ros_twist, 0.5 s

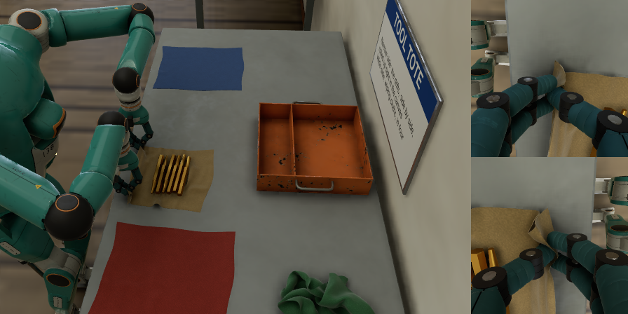R 362 -87 33, 0 -1 -100, -100 0 0, 0, tips 0 -3 146, 12 6 147, -12 6 148. L 358 96 34, 0 -1 -100, 100 0 0, 0, tips 0 6 146, 12 -1 147, -12 -2 147. Base. Camera 700 -926 1022, -3 70 -71, 100 4 0

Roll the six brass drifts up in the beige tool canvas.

right_twist: {linear: {x: 0.020, y: 0.000, z: -0.022}, angular: {x: 0.00, y: 0.00, z: 0.00}}
right_gripper: {position: 0.000}
right_thumb: {thumb_x: 0.000, thumb_y: 0.000, thumb_z: 0.000}
right_index: {index_x: 0.000, index_y: 0.000, index_z: 0.000}
right_middle: {middle_x: 0.000, middle_y: 0.000, middle_z: 0.000}
left_twist: {linear: {x: 0.018, y: -0.001, z: -0.023}, angular: {x: 0.00, y: 0.00, z: 0.00}}
left_gripper: {position: 0.000}
left_thumb: {thumb_x: 0.000, thumb_y: 0.000, thumb_z: 0.000}
left_index: {index_x: 0.000, index_y: 0.000, index_z: 0.000}
left_middle: {middle_x: 0.000, middle_y: 0.000, middle_z: 0.000}
cmd_vel: {linear: {x: 0.000, y: 0.000}, angular: {z: 0.000}}
